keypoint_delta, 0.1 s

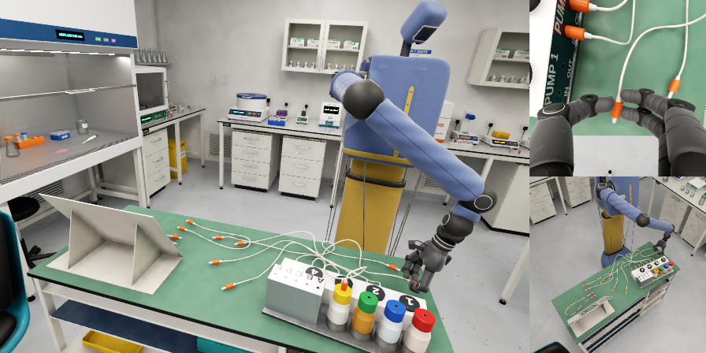R 535 669 749, -24 96 11, 26 -5 96, 7, tips 0 -16 158, 15 12 160, -15 14 160. Base. Camera 718, 2 38 92, 100 -6 0

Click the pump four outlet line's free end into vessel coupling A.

R499492500503500507500501494t500514491i500489493m500487493 B500500500
